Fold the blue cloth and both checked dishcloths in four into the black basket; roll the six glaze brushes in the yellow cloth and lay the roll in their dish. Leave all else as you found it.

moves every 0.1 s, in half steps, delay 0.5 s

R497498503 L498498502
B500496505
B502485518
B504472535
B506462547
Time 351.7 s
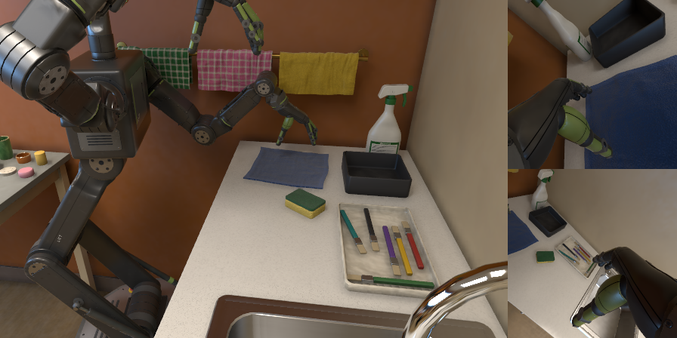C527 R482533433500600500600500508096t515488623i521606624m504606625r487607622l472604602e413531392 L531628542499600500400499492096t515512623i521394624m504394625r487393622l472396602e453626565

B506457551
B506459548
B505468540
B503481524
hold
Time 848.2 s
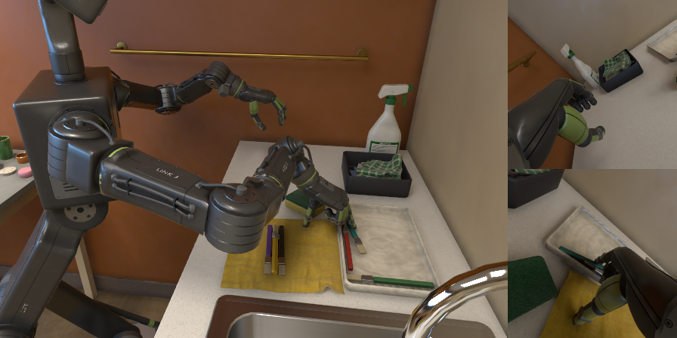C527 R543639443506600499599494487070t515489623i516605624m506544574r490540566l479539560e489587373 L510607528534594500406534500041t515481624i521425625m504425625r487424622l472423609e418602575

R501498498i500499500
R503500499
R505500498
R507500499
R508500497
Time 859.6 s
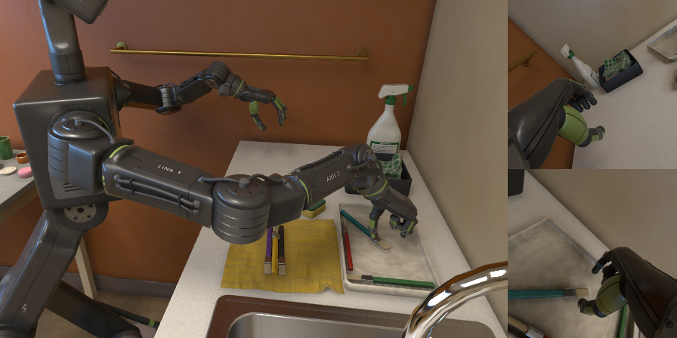C527 R575634428502600499600498502034t516511623i516578616m506543569r490541561l478540555e491585377 L510607528534594500406534500041t515481624i521425625m504425625r487424622l472423609e418602575

R482502520502480501500t500500499i501498499m500500499e499496497
R482504518502480501500t500498500i500497500m500501500
R482504518500480500500t500501500
R482508518500480500500
R484508515500480500500t500504500
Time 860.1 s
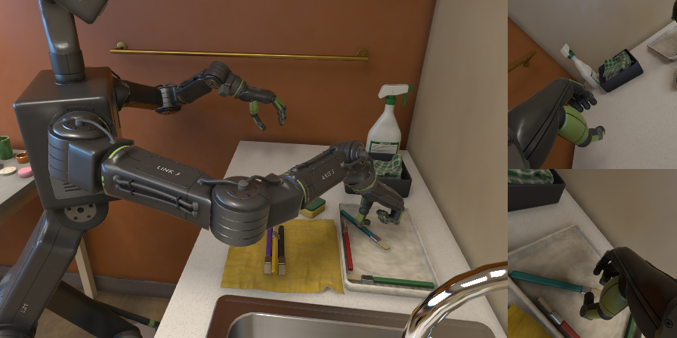C527 R569634436501600499598499521018t517523607i517569608m506543574r490541566l479539560e491585376 L510607528534594500406534500041t515481624i521425625m504425625r487424622l472423609e418602575

R489506508500488500500t500501499i500498499
Rt500502500i500500499
R497498501
Ri500501500
R497496501t500496500i499504500
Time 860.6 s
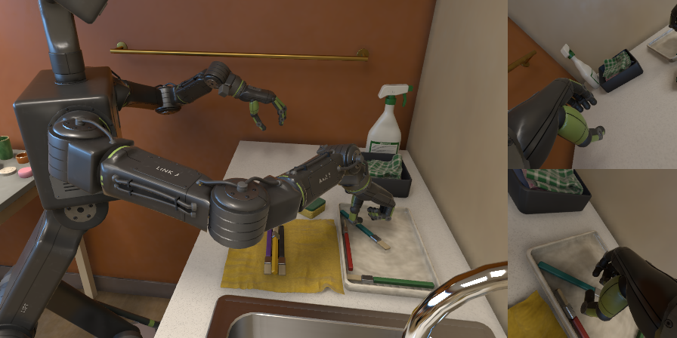C527 R565636441501600500592500539014t517526606i517566608m506544574r490541566l479539560e490585375 L510607528534594500406534500041t515481624i521425625m504425625r487424622l472423609e418602575

R497490501501500498500
R497484501
R496480498502500496500
R496480498504500497500
hold
R498494499501500498500
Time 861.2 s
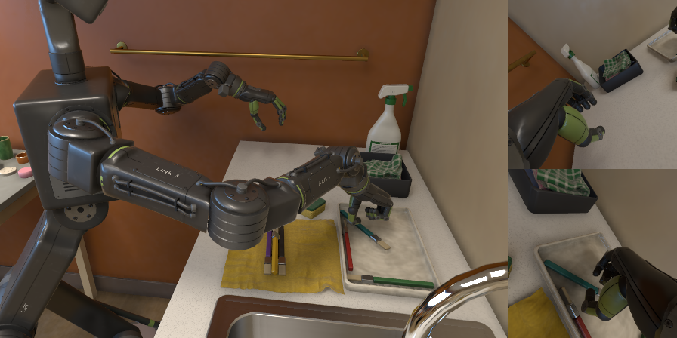C527 R565637442501600500591499542015t517526606i517568607m506544574r490541566l479539560e490586374 L510607528534594500406534500041t515481624i521425625m504425625r487424622l472423609e418602575

hold
hold
Ri500500501
Rt500498503i500503505m500499503
Rt501490512i500513514m499503519
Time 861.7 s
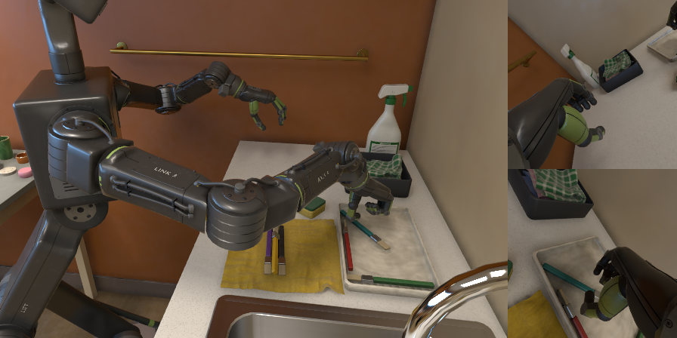C527 R564633442503600502591497542018t517524606i517570607m506544574r490541566l479539560e490585373 L510607528534594500406534500041t515481624i521425625m504425625r487424622l472423609e418602575

Rt500477517i501526516m499524541
Rt500470513i503530510m500547544
Rt500476504i505517503m501550528
Rt498487499i505508499m501534509
Rt498495499i504502500m501521501
hold
Ri501503499
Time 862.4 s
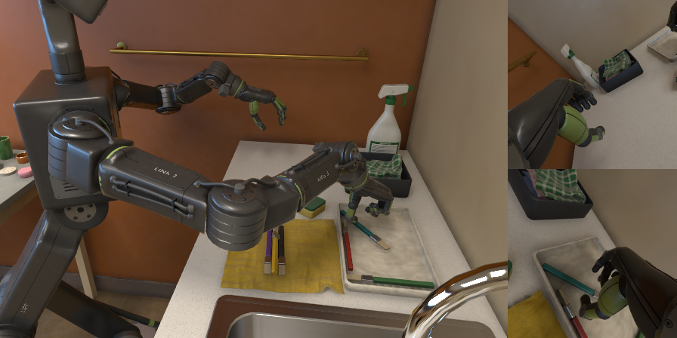C527 R564633442503600502591496542039t518513619i517586622m505548597r490541566l479539560e489585373 L510607528534594500406534500041t515481624i521425625m504425625r487424622l472423609e418602575

Rt500511501i500489500m500489499
Rm500488500
R497500501t500514501i500489500m500488500
Rt500512500i501489500m500488500
R498498499t500512500i501488500m500488500
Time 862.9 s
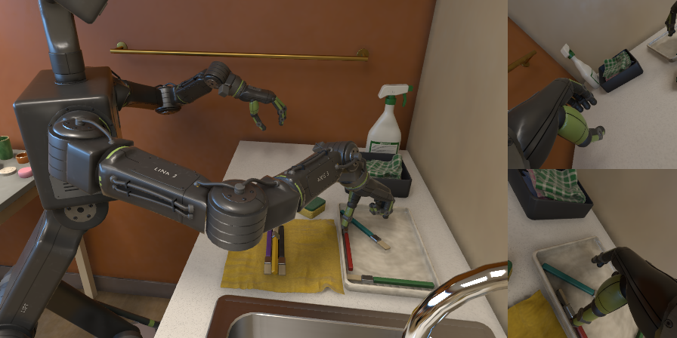C527 R564633442503600502591496542096t515488623i523604625m506605626r490541566l479539560e489585373 L510607528534594500406534500041t515481624i521425625m504425625r487424622l472423609e418602575

Rt500512500i500489500m500488500
R498496499501500498500t500511500i500488500m500488500
Rt500510500i500488500m500488500
Rt500509500i500488500m500488500
Rt500510500i500494500m500493500
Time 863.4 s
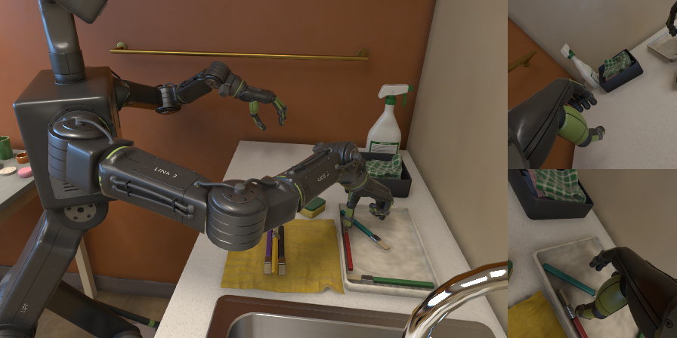C527 R564634442503600502591496542070t515504625i524589626m506590625r490541566l479539560e489585373 L510607528534594500406534500041t515481624i521425625m504425625r487424622l472423609e418602575

Rt500509500i500495500m500495500
Rt500504500m500497500
hold
R497500501501500498500t500505498i499496499m500496499r500500499l500500499
R497502501t500502500i500499500m500499500r500500501l501500500
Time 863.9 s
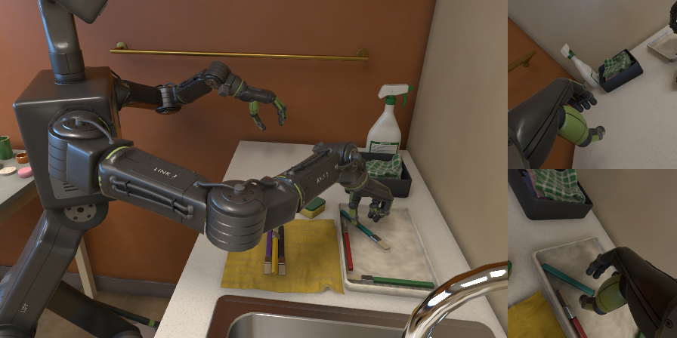C527 R565633442504600502590496542037t515519625i524571626m506572625r490541566l479539560e489585373 L510607528534594500406534500041t515481624i521425625m504425625r487424622l472423609e418602575

R496502498i500501500
R498500499
R498500499i500501500
R497500501
R497500501501500498500
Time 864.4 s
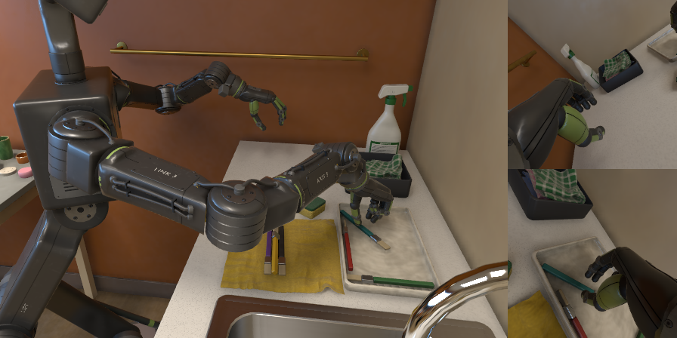C527 R565634442504600502590495542020t515529624i524564625m506564625r490541565l479539559e489586372 L510607528534594500406534500041t515481624i521425625m504425625r487424622l472423609e418602575

R497500501
R498500499
R498500499
R498502499
hold
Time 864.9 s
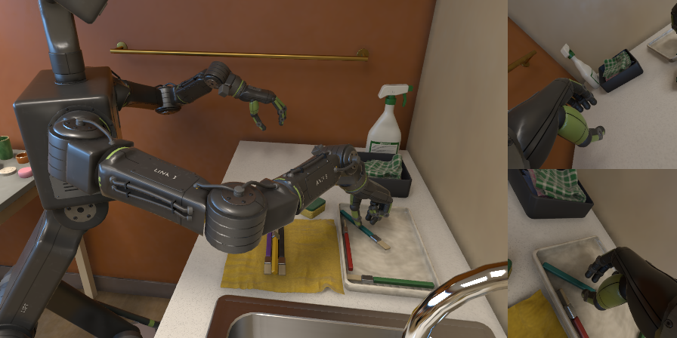C527 R565635442505600502590495542019t515530625i524564625m506564625r490541566l479539560e489586372 L510607528534594500406534500041t515481624i521425625m504425625r487424622l472423609e418602575

R496500498499500497500
R496500498
R497502501
hold
hold
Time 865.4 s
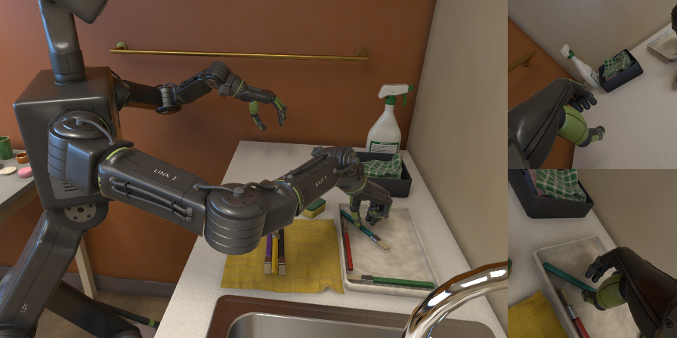C527 R565635442505600503590494542019t515530625i524564625m506564625r490541566l479539560e489587372 L510607528534594500406534500041t515481624i521425625m504425625r487424622l472423609e418602575

hold
R498500499501500503500
R501502498498500508500
R502504501496500509500
R501504503498500504500
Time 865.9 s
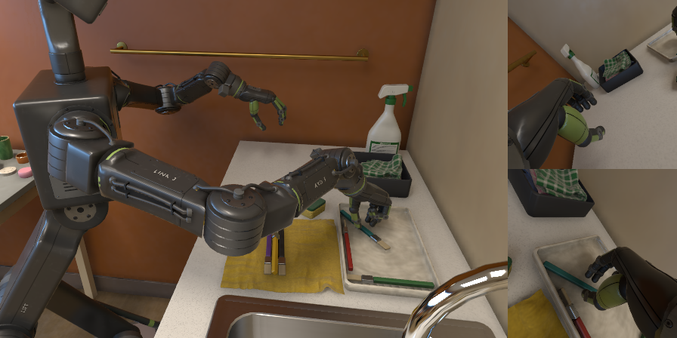C527 R565636442506600502590493542019t515530625i524564625m506564625r490541566l479539560e489587372 L510607528534594500406534500041t515481624i521425625m504425625r487424622l472423609e418602575

R498504499
R496504498
R496504498
R497504501
R497504501
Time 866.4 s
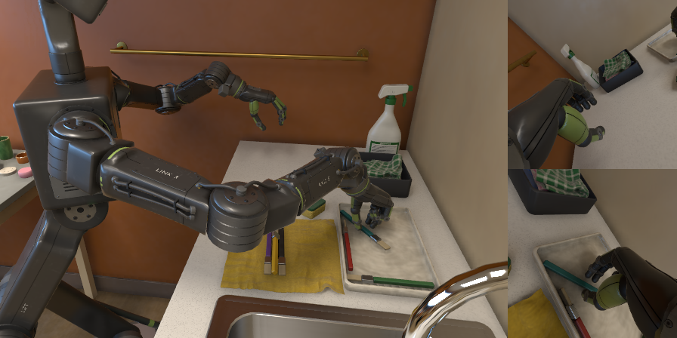C527 R565637442502600501591498542019t515530625i524564625m506564625r490541566l479539560e490587374 L510607528534594500406534500041t515481624i521425625m504425625r487424622l472423609e418602575

R497506501
R498506499
R498498499
hold
hold
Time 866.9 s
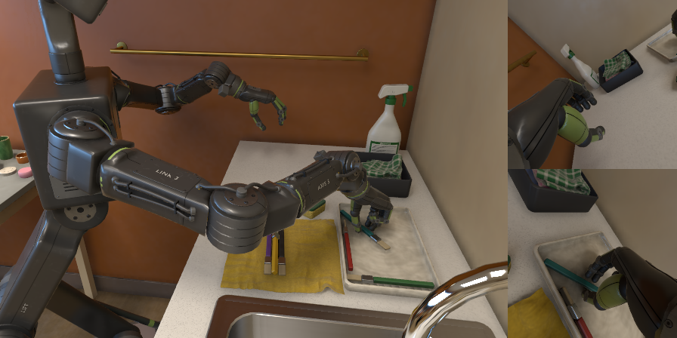C527 R565639442502600501591498542019t515530625i524564625m506564625r490541566l479539560e490588374 L510607528534594500406534500041t515481624i521425625m504425625r487424622l472423609e418602575

hold
hold
hold
Rt499500499
hold
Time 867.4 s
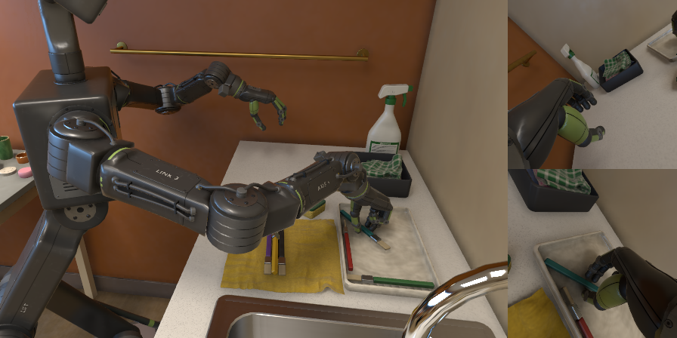C527 R565639442502600501591498542019t515530625i524564625m506564625r490541566l479539560e490588374 L510607528534594500406534500041t515481624i521425625m504425625r487424622l472423609e418602575

Rt500501500
Rt501506499i500497499m500498499r500500499l500500499
Rt501510498i499495499m500496498r500500497l500500497
Rt501511497i499495499m500495498
Rr500500497l500500497
Ri500497499m500496499r500500497l501500497
Rr500500497
R498500499i500496499r500500497l500501498
Rt500506498r500500497l500500498
Rl500500498
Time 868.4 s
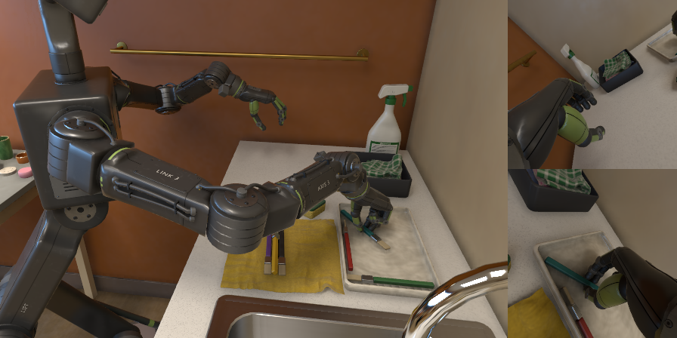C527 R565640442502600501591498542009t516537623i523561625m506561624r490541564l479539557e490588374 L510607528534594500406534500041t515481624i521425625m504425625r487424622l472423609e418602575

Rr500501497l500501498
hold
hold
Rr499501499l500501499
hold
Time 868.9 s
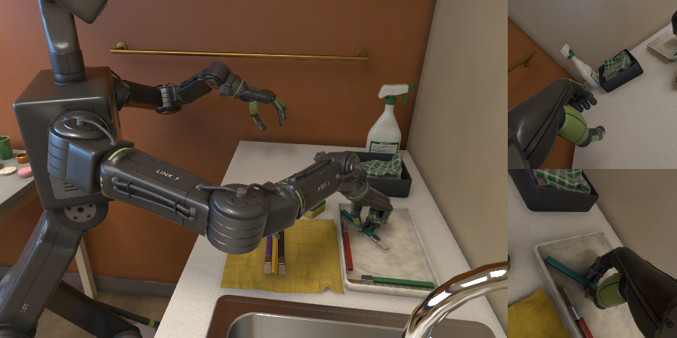C527 R565640442502600501591498542008t516537623i524560625m506560624r490540560l479540554e490588374 L510607528534594500406534500041t515481624i521425625m504425625r487424622l472423609e418602575

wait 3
R498494499
R498488499
R497484501
R497484501
R497484501
R498486499
R498490499
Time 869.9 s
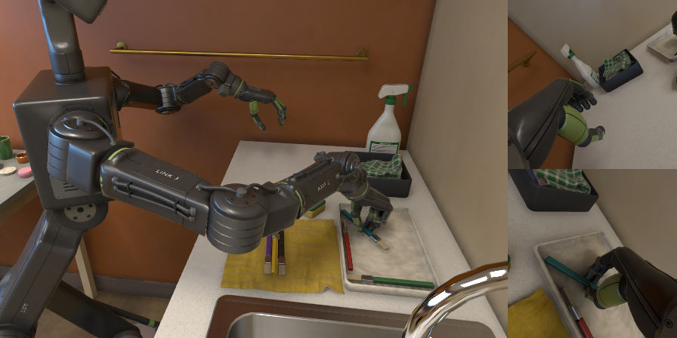C527 R565640442502600501591498542008t516537623i524560625m507560624r490542556l478542551e490588374 L510607528534594500406534500041t515481624i521425625m504425625r487424622l472423609e418602575

hold
hold
hold
R493484497500504500500
R487474494500508500500
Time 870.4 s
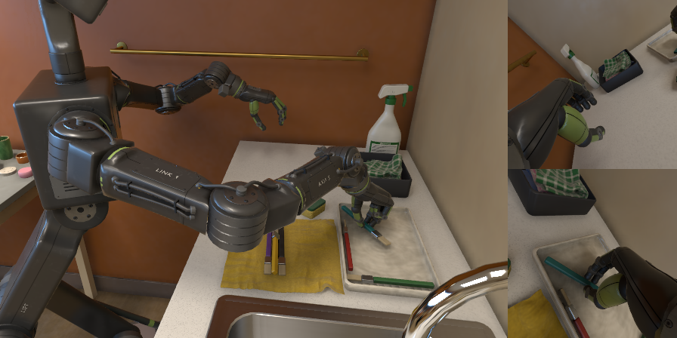C527 R565636442502600501591498542008t516537623i524560625m507560624r490542556l478542551e490587374 L510607528534594500406534500041t515481624i521425625m504425625r487424622l472423609e418602575

R482478491498512499500
R477490489498512499500
R473496487500512500500
R471496486500512500500
R469496485500512500500
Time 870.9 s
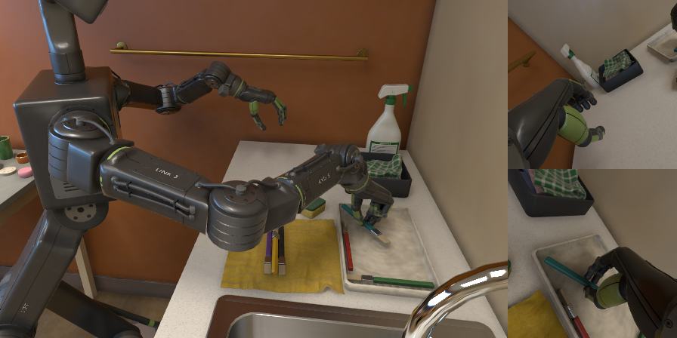C527 R564634441502600501591498541008t516537623i524560625m507560624r490542556l478542551e490586374 L510607528534594500406534500041t515481624i521425625m504425625r487424622l472423609e418602575

R467496486500512500500
R467496486499512502500
R467498486499512502500
R468498487500510500500
R468498487500508500500
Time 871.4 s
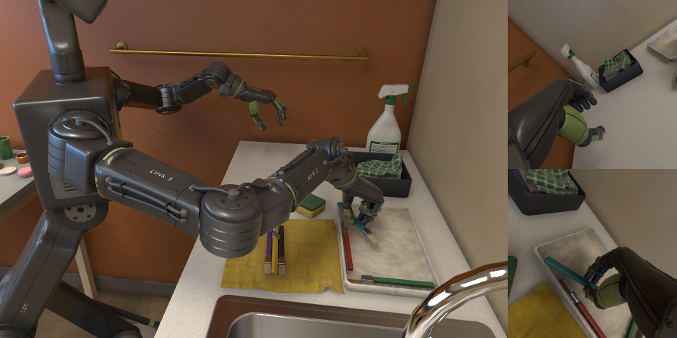C527 R558632438502600500595498530008t516537623i524560625m507560624r490542556l478542551e488585369 L510607528534594500406534500041t515481624i521425625m504425625r487424622l472423609e418602575

R468498487500508500500e492494485
R468498487500508500500e492492485
R470498488500508500500
R470498488500508500500
R468498489499510502500
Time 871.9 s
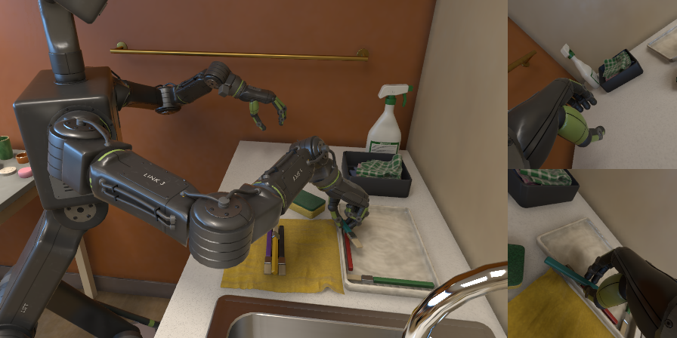C527 R550632435502600500598498520008t516537623i524560625m507560624r490542556l478542551e484585363 L510607528534594500406534500041t515481624i521425625m504425625r487424622l472423609e418602575

R469498490499510502500
R470500488500508500500
R468500489500508500500
R468498489500508500500
R469498490500508500500
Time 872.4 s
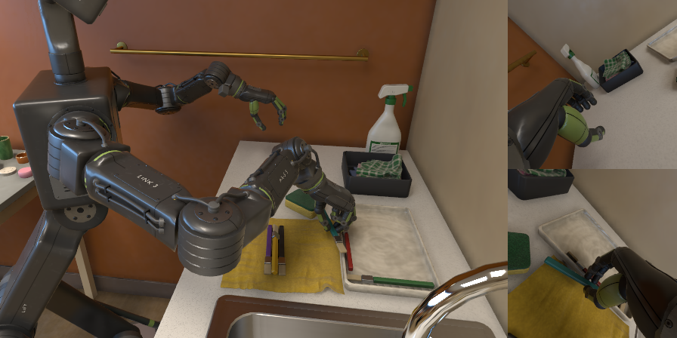C527 R541632431502600500599498511008t516537623i524560625m507560624r490542556l478542551e481584358 L510607528534594500406534500041t515481624i521425625m504425625r487424622l472423609e418602575

R469498492500508500500
R469500492500508500500
R469500492500508500500
R469498492500506500500
R469498492500504500500
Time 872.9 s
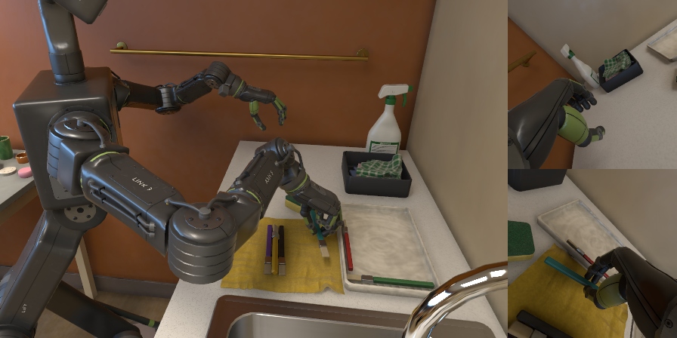C527 R533633428502600500600498503008t516537623i524560625m507560624r490542556l478542551e479585355 L510607528534594500406534500041t515481624i521425625m504425625r487424622l472423609e418602575

R468500493499504502500
R468502493499504502500
R467502495500504500500
R469504496500504500500
R469504496e496496498
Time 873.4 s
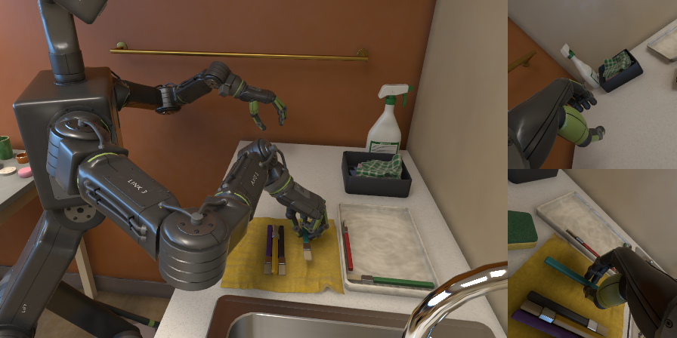C527 R525633425502600500600498496008t516537623i524560625m507560624r490542556l478542551e476585352 L510607528534594500406534500041t515481624i521425625m504425625r487424622l472423609e418602574

R470508499
R471510500
R482506500
hold
R497498501
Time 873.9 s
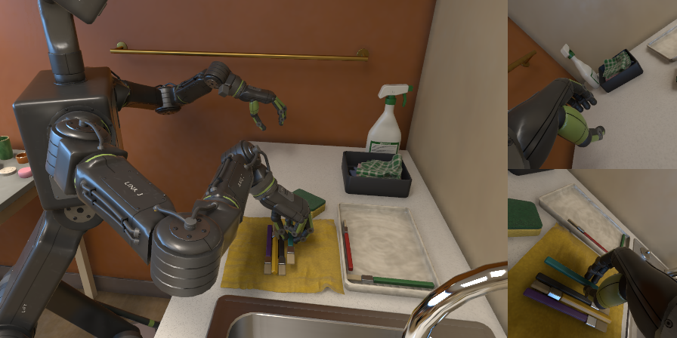C527 R517634424501600500600499492008t516537623i524560625m507560624r490542556l478542551e474585350 L510607528534594500406534500041t515481624i521425625m504425625r487424622l472423609e418602574

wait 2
R498500499498502499500t501506499i499496499m499496499r500501499
R498504499
R498506499
R498506499t501508498i499495499m500496499
R498504499
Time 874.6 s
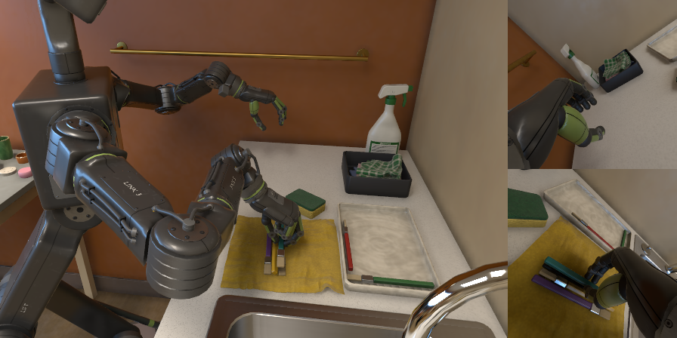C527 R512636424501600500600499492008t516537623i524560625m507560624r490542556l478542551e473585349 L510607528534594500406534500041t515481624i521425625m504425625r487424622l472423609e418602574

R498504499501500498500
R497506501
R497498501
R498496499
Rt500509497i500495498m500495498
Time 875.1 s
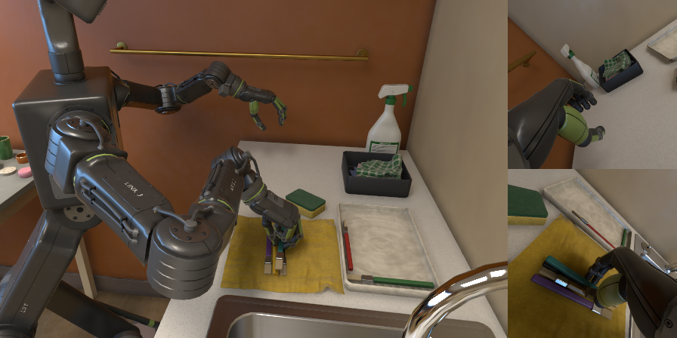C527 R512638423502600499600498492008t516536624i523560625m506559625r490543556l478542551e473586349 L510607528534594500406534500041t515481624i521425625m504425625r487424622l472423609e418602574

hold
hold
hold
Rt500508498i499496499m500496499
Rt500503499i500499499m500499499
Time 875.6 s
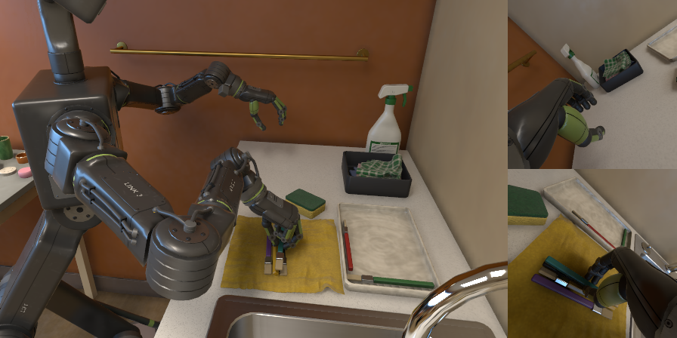C527 R512638423502600500600498492008t516536624i523559625m506559625r490543556l478542551e473586349 L510607528534594500406534500041t515481624i521425625m504425625r487424622l472423609e418602574

Rt500499500i500501500m500501500
Rt500497500i500503500m500503500
Rt500496500i500504500m500504500
Ri500503500
Rt500497500r500500503l500499504
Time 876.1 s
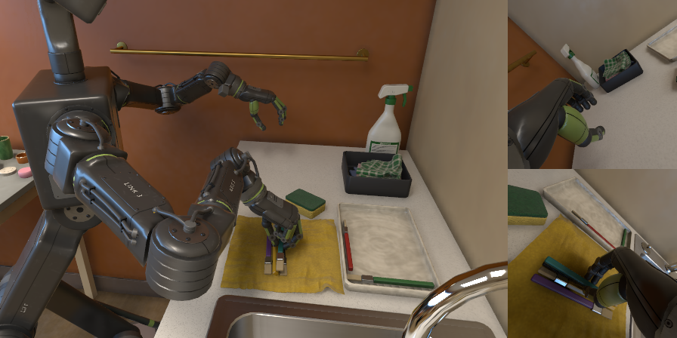C527 R512638423502600500600498492008t516536624i523559625m506559625r490543556l478542551e473586349 L510607528534594500406534500041t515481624i521425625m504425625r487424622l472423609e418602574

Rt500498500r500499503l500499503
Rt500498500i500501500m500501500r500498507l501498505
Ri500501501r500499503l500500503
Rr500500502l500500503
Rr500500502l500500503
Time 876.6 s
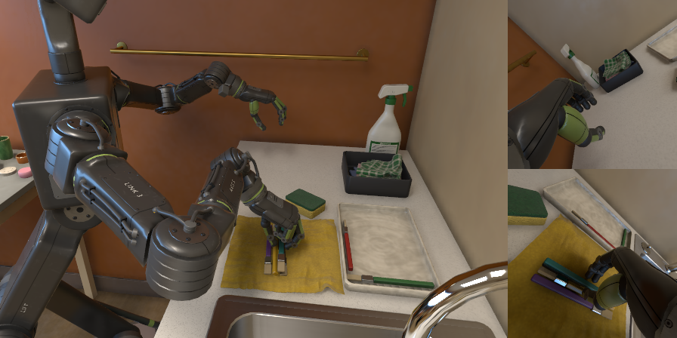C527 R512638423502600500600498492016t515532624i524563625m506564625r490543556l478541551e473586349 L510607528534594500406534500041t515481624i521425625m504425625r487424622l472423609e418602574

Rl500500502
R497494501r500500502
R497488501r500500502l501500501
R497482501
R498480499
R496476498r500499501l500499501
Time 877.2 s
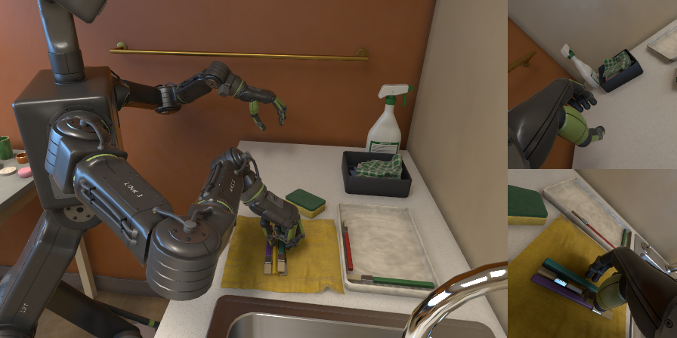C527 R512638423502600500600498492020t515530624i524564626m506565625r490541562l478540557e473586349 L510607528534594500406534500041t515481624i521425625m504425625r487424622l472423609e418602574

R496474500
R497482501
hold
hold
hold
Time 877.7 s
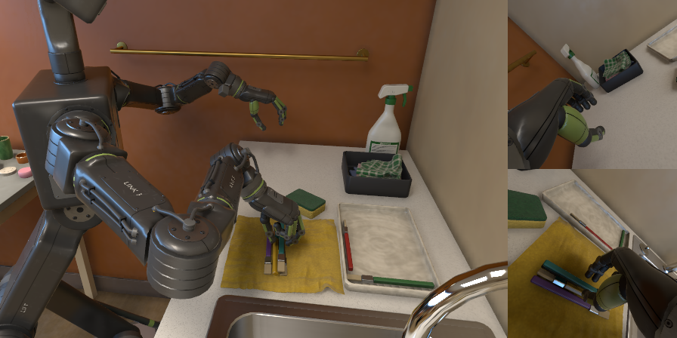C527 R512635423502600500600498491020t515529624i524564626m506565625r490541565l479540559e473585349 L510607528534594500406534500041t515481624i521425625m504425625r487424622l472423609e418602574

R508496502t500488501i500511500m500511501
R516494503t500477501i500523500m500523501
R520494505t500471500i500529499m500529500
R520494505500502500500i500520499
R520494505501502498500
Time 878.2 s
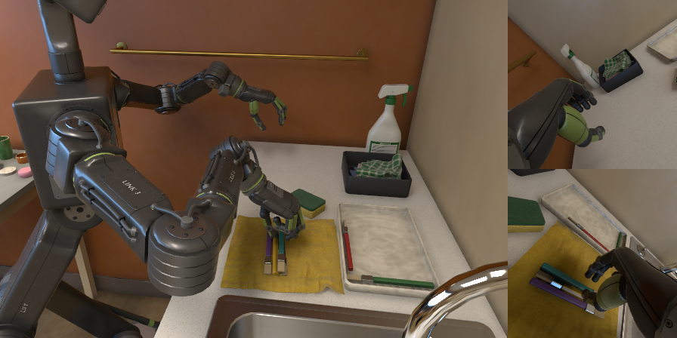C527 R512632423502600500600498492020t515529624i524564626m506565625r490540566l478539560e474584349 L510607528534594500406534500041t515481624i521425625m504425625r487424622l472423609e418602574

R520496505
R518496504
R518496504
R520498505499502497500
R520498505
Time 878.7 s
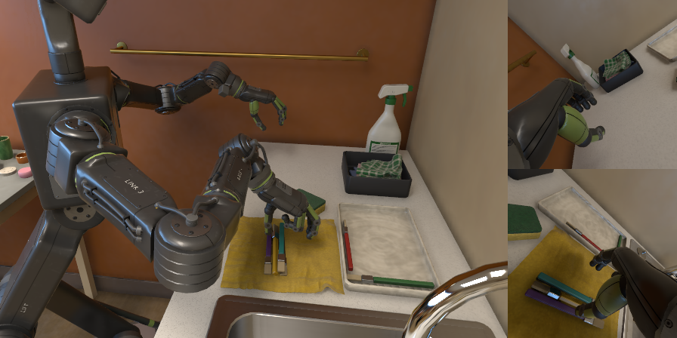C527 R517631424502600500600498491079t515500625i524594625m507595625r490540566l478539560e475584351 L510607528534594500406534500041t515481624i521425625m504425625r487424622l472423609e418602574

R520500505
R522500506500502500500
R522500506
R520498505501502498500
R520500505
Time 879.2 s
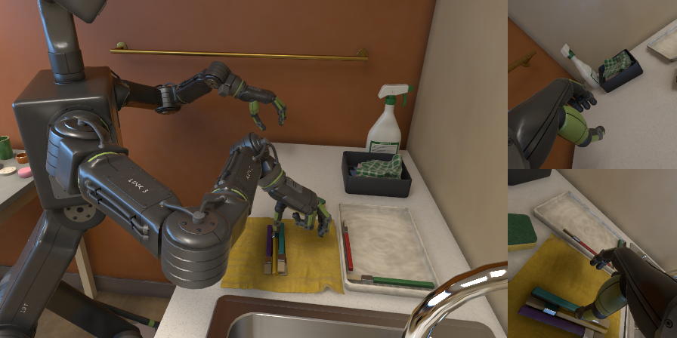C527 R523630426504600500599496490083t515498624i524595625m507596625r490540566l478539560e477585353 L510607528534594500406534500041t515481624i521425625m504425625r487424622l472423609e418602574

R520500505499502497500e510496511
R520502505
R518502504
R516502503500502500500
R516502503
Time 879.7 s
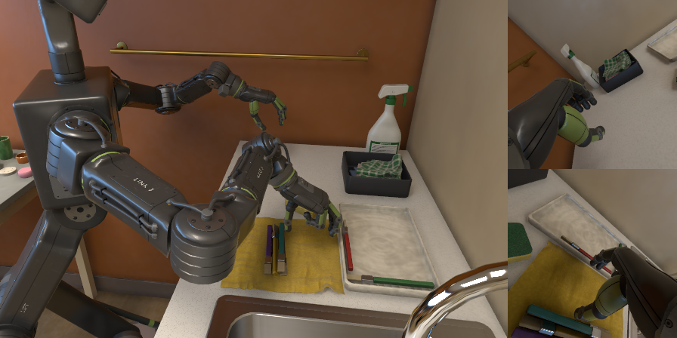C527 R529631427504600500599496488083t515498624i524595625m507596625r490540566l478539560e479586356 L510607528534594500406534500041t515481624i521425625m504425625r487424622l472423609e418602574

R516506503
R516510503
R516514503
R514514502
R506508501
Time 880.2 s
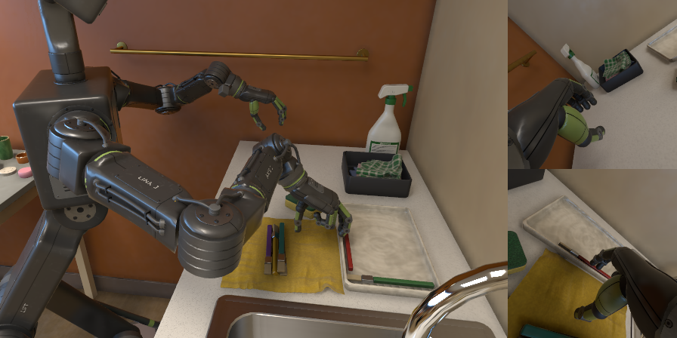C527 R535632428505600499599495487083t515498624i524595625m507596625r490540566l478539560e481586359 L510607528534594500406534500041t515481624i521425625m504425625r487424622l472423609e418602574

hold
hold
R497498501501500498500
R496500503
R495504502501500498500
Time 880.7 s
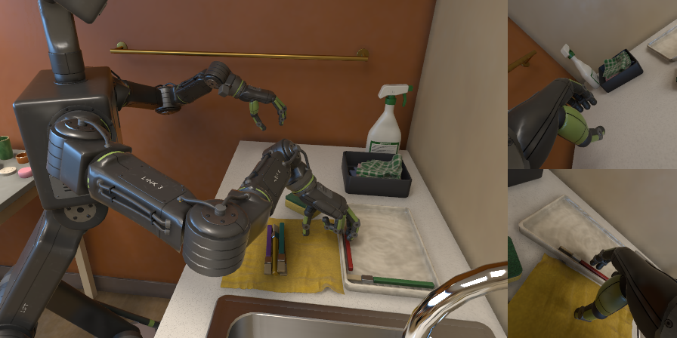C527 R540636429504600499599496487083t515498624i524595625m507596625r490540566l478539560e483587361 L510607528534594500406534500041t515481624i521425625m504425625r487424622l472423609e418602574

R496506500
R496506498
R498506499
R497506501
R497498501
